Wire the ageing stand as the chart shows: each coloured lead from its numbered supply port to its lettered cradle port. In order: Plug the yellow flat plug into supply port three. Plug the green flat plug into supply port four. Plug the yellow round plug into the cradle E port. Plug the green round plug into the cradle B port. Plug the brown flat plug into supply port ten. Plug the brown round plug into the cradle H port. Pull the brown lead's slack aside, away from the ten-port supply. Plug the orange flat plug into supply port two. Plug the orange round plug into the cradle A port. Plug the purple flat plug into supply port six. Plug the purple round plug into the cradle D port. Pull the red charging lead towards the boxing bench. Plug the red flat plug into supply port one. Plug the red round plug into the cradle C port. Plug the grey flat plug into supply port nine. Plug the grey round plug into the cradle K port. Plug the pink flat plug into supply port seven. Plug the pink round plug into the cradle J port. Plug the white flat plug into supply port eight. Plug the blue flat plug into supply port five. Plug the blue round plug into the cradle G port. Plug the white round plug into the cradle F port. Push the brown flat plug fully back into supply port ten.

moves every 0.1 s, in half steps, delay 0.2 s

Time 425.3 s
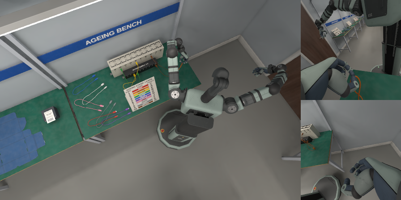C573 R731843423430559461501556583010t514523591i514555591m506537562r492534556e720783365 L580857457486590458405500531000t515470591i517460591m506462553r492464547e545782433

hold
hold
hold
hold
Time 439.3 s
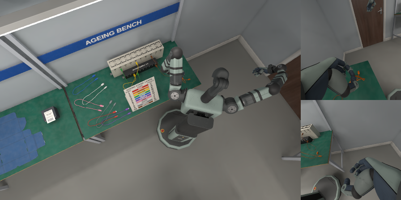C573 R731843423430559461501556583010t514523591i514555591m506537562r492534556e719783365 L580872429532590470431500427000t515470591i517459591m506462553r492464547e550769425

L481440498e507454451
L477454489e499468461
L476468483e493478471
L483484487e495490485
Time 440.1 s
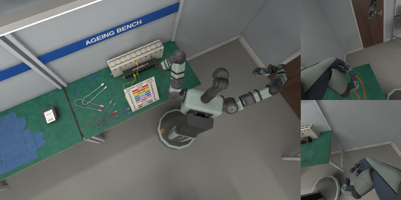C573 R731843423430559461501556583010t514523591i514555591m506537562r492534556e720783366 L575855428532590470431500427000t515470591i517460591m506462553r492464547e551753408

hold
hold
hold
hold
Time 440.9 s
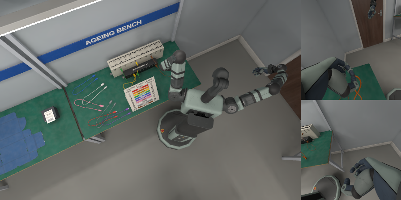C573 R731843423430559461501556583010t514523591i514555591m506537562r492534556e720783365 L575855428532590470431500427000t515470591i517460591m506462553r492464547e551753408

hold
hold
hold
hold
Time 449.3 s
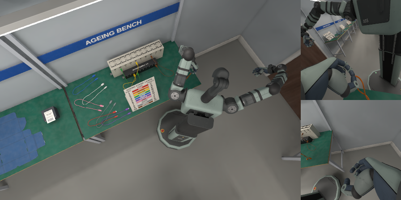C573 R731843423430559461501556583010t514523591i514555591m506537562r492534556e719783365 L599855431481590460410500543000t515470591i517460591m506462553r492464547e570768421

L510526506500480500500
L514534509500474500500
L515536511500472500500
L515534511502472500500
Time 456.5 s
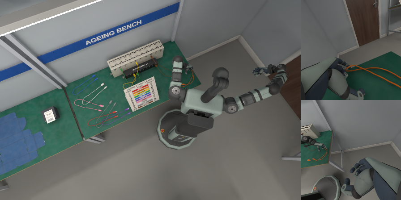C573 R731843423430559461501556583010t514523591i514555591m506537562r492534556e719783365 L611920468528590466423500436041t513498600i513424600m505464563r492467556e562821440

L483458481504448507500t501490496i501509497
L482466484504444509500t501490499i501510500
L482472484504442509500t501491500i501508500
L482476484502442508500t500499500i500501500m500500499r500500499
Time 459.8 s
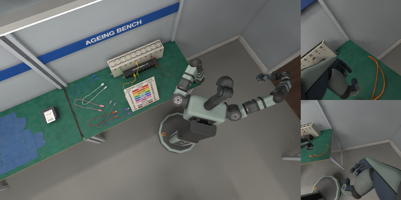C573 R735843409429559462502555583010t514523591i514555591m506537562r492534556e723783352 L606899445522597512548501412010t514477590i514444591m505464562r492466556e589791418

L490502482500454500500e515526501
R498498492 L487506480500444500500e515534503
L484508483500438502500e518534500
L482508484500436502500
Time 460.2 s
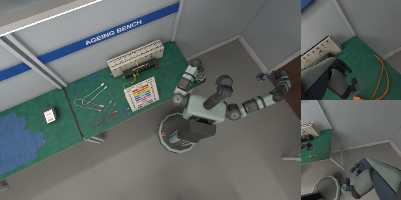C573 R735843409429559462502555583010t514523591i514555591m506537562r492534556e723783352 L604900444519597516566500425010t514477590i514444591m505464562r492466556e591794417

L482508484500434500500
L485508481500436500500
L485510481500436500500e515522494
L485510481500436500500e517516492
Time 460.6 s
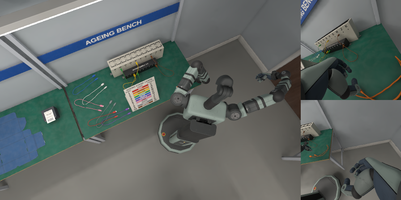C573 R735844409429559462502556583010t514523591i514555591m506537562r492534556e723782352 L600902440509597523594500465010t514477590i514444591m505464562r492466556e594801418

L484508483500436500500e508520498
L484510483498436500500e502522501
R496498499 L482510484498436500500e500522502
L484510483500436500500e495518505
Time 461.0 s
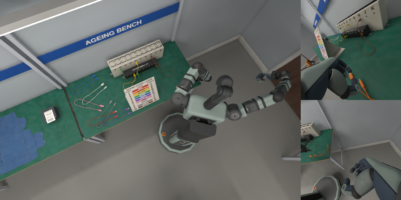C573 R735843409429559462502555583010t514523591i514555591m506537562r492534556e723782352 L597904436495597524598500521010t514477590i514444591m505464562r492466556e596806417

L484512483500436500500e488522509
L484512483500436500500
L484514483500436500500
L484514483500436500500
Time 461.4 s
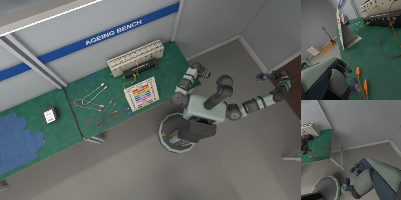C573 R735843409429559462502556583010t514523591i514555591m506537562r492534556e723782352 L594907433485597520580500560010t514477590i514444591m505464562r492466556e594809419

L484516483500436500500
L481518482500436498500
L481522482500440498500
L482528484500446500500
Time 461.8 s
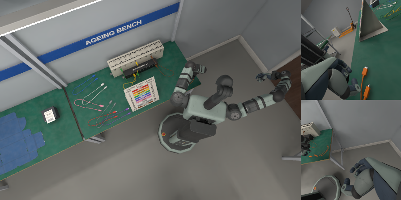C573 R735843409429559462502556583010t514523591i514555591m506537562r492534556e723782352 L590910429477597510541500591010t514477590i514444591m505464562r492466556e584815424

L487532487500458500500
L491534488500472498500
L494520493500484500500
hold
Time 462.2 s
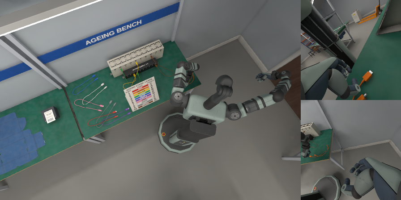C573 R735843409429560462502555583010t514523591i514555591m506537562r492534556e723782352 L587918425475597500499500600010t514477590i514444591m505464562r492466556e568824428

L498500499
hold
hold
hold
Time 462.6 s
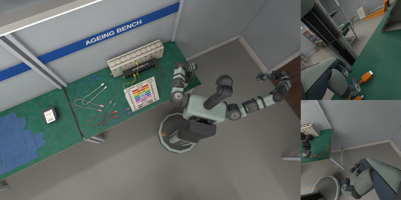C573 R735843409429559462502556583010t514523591i514555591m506537562r492534556e723783352 L586919425475597499494500600010t514477590i514444591m505464562r492466556e568825428

hold
hold
L498512499500500498500t500499500i500501500
L496526499t501496499i501503499m500500499r500500499
L494534499500498500500t500499500i500501500m500499500r499500500
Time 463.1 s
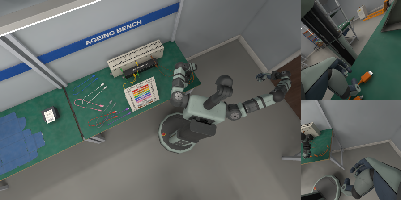C573 R735843409429559462502556583010t514523591i514555591m506537562r492534556e723782352 L586921425476597499494500600010t514477590i514444591m505464562r492466556e568826427

L496536499t500497499i500503499m500500499r500500499
L498532499t500501501i500500501m500500501r500500501
L498522499500500498500t500501500
L498510499
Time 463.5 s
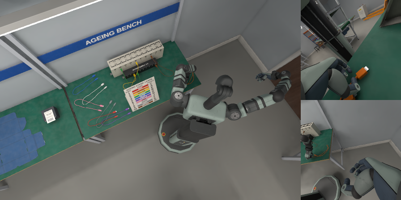C573 R735843409429559462502556583010t514523591i514555591m506537562r492534556e723782352 L586928425475597498493500600006t514474590i515446591m505463562r491466555e571831426

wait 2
Lt500499500i500502499
Lt500495501i500505500
Lt500496500
Lt500496500i500505500
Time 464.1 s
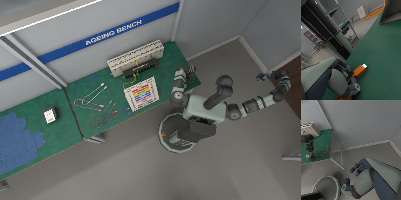C573 R735843409429559462502556583010t514523591i514555591m506537562r492534556e723782352 L586930426476597498494500600007t514475590i515447592m505464563r492466556e572833425

Li501505500
Li501505500
Lt500498500i501505500
Lt500497500i500504499
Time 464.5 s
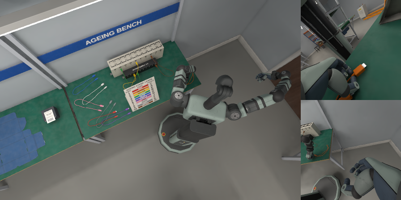C573 R735843409429559462502556583010t514523591i514555591m506537562r492534556e723782352 L586930426476597498494500600001t514471591i515452592m505464563r492466556e572833425

Lt500498499i500503498r500500499
Lt501494497i501507496m500500498r500500498
Lt501490495i502510494m500500497r500500497
Li502510494
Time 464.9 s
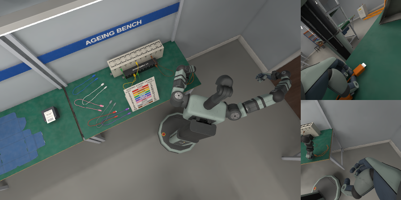C573 R735843409429559462502556583010t514523591i514555591m506537562r492534556e723782352 L586930426476597498494500600000t514470591i516455592m505464563r492466556e572833425

L497500497t501490495m500500497r500500498
Lr500500498
Lm500500497r500500498
Lr500500498
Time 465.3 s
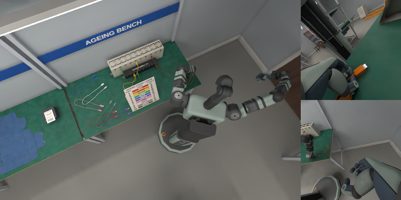C573 R735843409429559462502556583010t514523591i514555591m506537562r492534556e723782352 L586930426476597498494500600000t514469590i516456592m505463559r492466553e572833425

hold
L496496501m500500497r500500498
L489482513
L478466530500502500500
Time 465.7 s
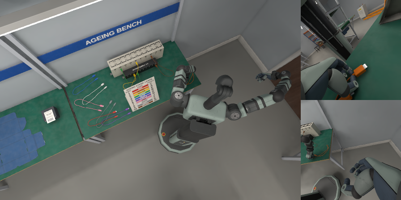C573 R735843409429559462502556583010t514523591i514555591m506537562r492534556e723782352 L586930426476597498494500600000t514469590i516456592m505463556r492466550e572833425

L464450546i502510494m500499498r500499498
L451436555500504500500
L440428557500508500500
L429424558500512500500
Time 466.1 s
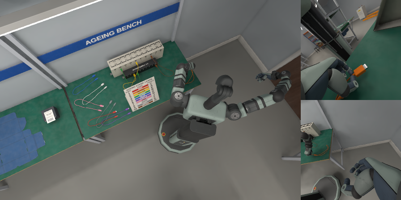C573 R735843409429559462502556583010t514523591i514555591m506537562r492534556e723782352 L579919436476597498495501600000t514469590i516457592m505463553r492465548e570825427

L420424552500514500500r500499499
L412428544500518500500
L405434533500522500500
L399438526500524500500
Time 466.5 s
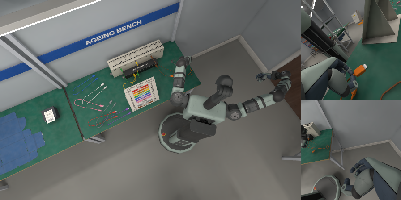C573 R735843409429559462502556583010t514523591i514555591m506537562r492534556e723782352 L564905446477597500504501600000t514469590i516457592m505462553r492465547e569816428

L394444519500526500500
L390450512500528500500
L386456504500532500500
L383462501500534500500
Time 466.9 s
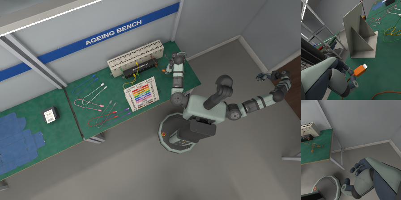C573 R735843409429559462502556583010t514523591i514555591m506537562r492534556e723782352 L539890453478597505526501596000t514469590i516457592m505462553r492464547e559801428

L381470493502534500500
L380478487501534498500e444460482
L379486483500534498500
L379496477500536500500
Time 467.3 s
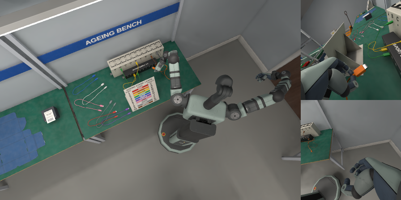C573 R735843409429559462502556583010t514523591i514555591m506537562r492534556e723783352 L516884452481598510548500588000t514469590i516457592m505462553r492464547e549792426

L382510472500536500500
L386522469500534500500
L393540466500532500500
L403556463500528500500
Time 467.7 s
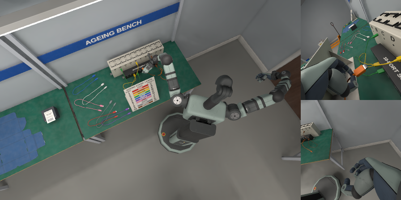C573 R735843409429559462502556583010t514523591i514555591m506537562r492534556e723783352 L490885447485598514570501572000t514469590i516457592m505462553r492464547e535787421

L416574465500522500500
L432588465502518500500
L454596470502512500500
L474594475500506500500
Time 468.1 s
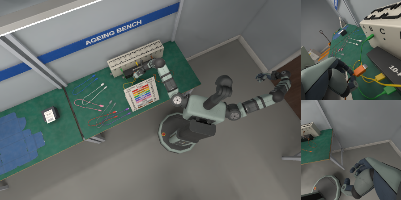C573 R735843409429559462502556583010t514523591i514555591m506537562r492534556e723783352 L470899439488598516582501557000t514469590i516457592m505462553r492464547e522794418

L490578482500504500500
L499558488
L502530491502502500500
L501508496
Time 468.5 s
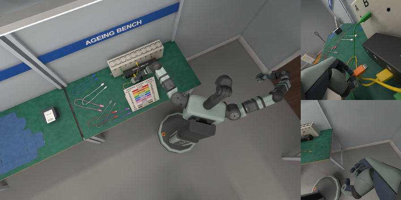C573 R735843409429560462502556583010t514523591i514555591m506537562r492534556e723783352 L464919435489598516585501552000t514469590i516457592m505462553r492464547e518813419

hold
hold
hold
hold
L500498500
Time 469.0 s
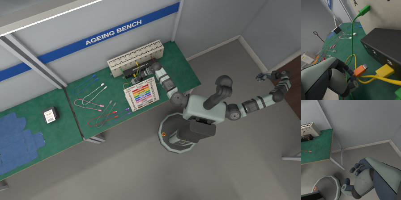C573 R735843409429560462502556583010t514523591i514555591m506537562r492534556e723783352 L465920434489598517586501551000t514469590i516457592m505462553r492464547e518814419

L502498501
hold
L500498498
hold
hold
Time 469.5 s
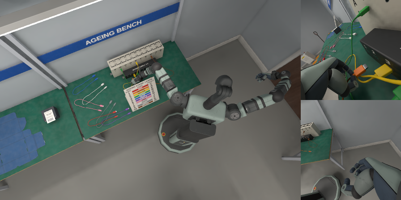C573 R735843409429559462502556583010t514523591i514555591m506537562r492534556e723783352 L465920435489598517586501551000t514469590i516457592m505462553r492464547e518814419

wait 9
L495500505502500500500
L491500512505498497500
L487500515507498494500
L488502517507498496500
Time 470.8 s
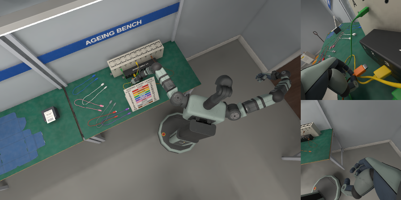C573 R735843409429559462502556583010t514523591i514555591m506537562r492534556e723783352 L464920436490598519585499552000t514469590i516457592m505462553r492464547e518814419

L490502517
L490500517501500498500
L493498514
L494498510
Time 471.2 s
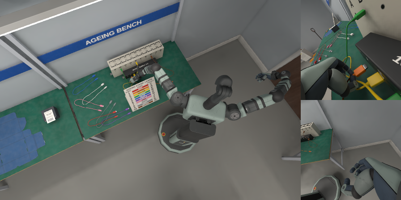C573 R735843409429560462502556583010t514523591i514555591m506537562r492534556e723783352 L462921440492597522585496553000t514469590i516457592m505462553r492464547e517815418

L496500507
L496500509
L495498515
L495496522
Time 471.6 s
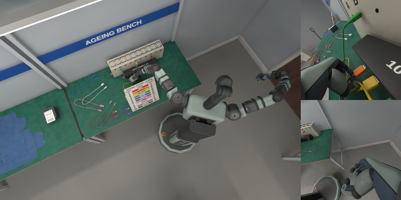C573 R735843409429559462502556583010t514523591i514555591m506537562r492534556e723783352 L460921442492597521585495553000t514469590i516457592m505462553r492464547e517817418

L492498527
L490498527
L491498525
L495500515
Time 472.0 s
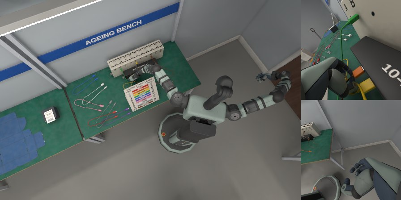C573 R735843409429559462502555583010t514523591i514555591m506537562r492534556e723783352 L459920444492597521585495553000t511469590i516456592m505462553r492464547e518819418

L498500509
L502500500
L504500491
L504500489
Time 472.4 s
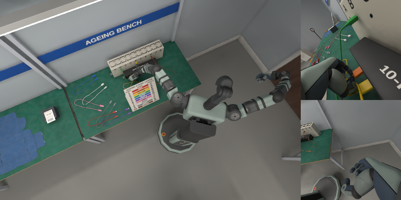C573 R735843409429559462502555583010t514523591i514555591m506537562r492534556e723783352 L459920445492597521585495553000t512469590i516456592m505462553r492464547e518820418

L504500489
hold
hold
hold
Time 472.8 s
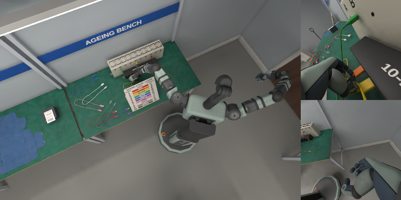C573 R735843409429559462502556583010t514523591i514555591m506537562r492534556e723783352 L460921444492597522585495552000t513469590i516457592m505462553r492464547e517818418

L501498498500500500500
hold
L501498496
hold
L500498498
hold
L501498498
hold
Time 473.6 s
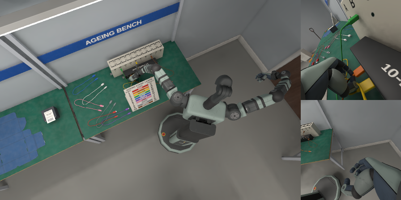C573 R735843409429560462502556583010t514523591i514555591m506537562r492534556e723783352 L460920444492597522585495552000t513469590i516457592m505462553r492464547e517818418

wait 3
L500498498
hold
Lt503491495i502508494r500500501
Lt502497498i500501498m500500503r500501503
Lt502504500i499492500m500501507r500503506
Lt501508501i498488500m500501506r500502506
Lt501508501i498488500r500501505
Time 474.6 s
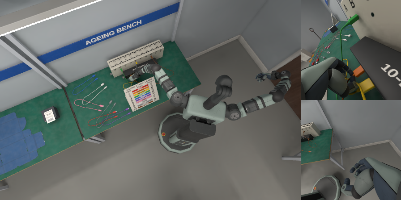C573 R735843409429560462502556583010t514523591i514555591m506537562r492534556e723783352 L460920444492597522585495552000t513469590i516456591m505463554r492465549e517818418

Lt501507500i499494500m500500502r500499504
Lt501505500m500500504
Lm500500503r500500501
L504486499
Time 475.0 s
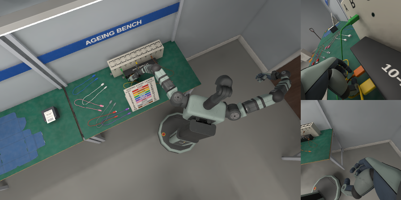C573 R735843409429559462502556583010t514523591i514555591m506537562r492534556e723783352 L460920444492597522585495552010t514476591i514444591m505464559r492467554e517818418

L510458498500502500500
L518430498500504500500t501500500
L525404502500506502500t500498500
L535392508500512502500t500497500
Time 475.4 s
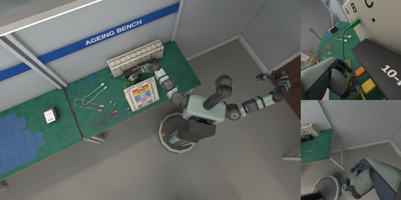C573 R735843409429559462502556583010t514523591i514555591m506537562r492534556e723783352 L461916444493597522585495552013t515479591i514444591m505464562r492466555e517813418

L544392512498518500500
L555396516498526500500
L568406517500534502500
L580420516500544502500
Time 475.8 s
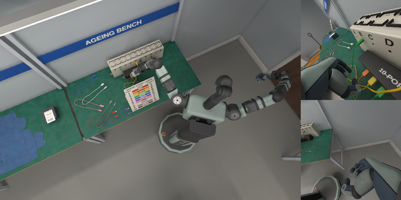C573 R735843409429559462502556583010t514523591i514555591m506537562r492534556e723783352 L469894446494597523590495544010t515477591i514444591m505464562r492466555e519791414

L592436517500554502500
L601454517500560500500
L600474515500562500500
L600492513500564502500
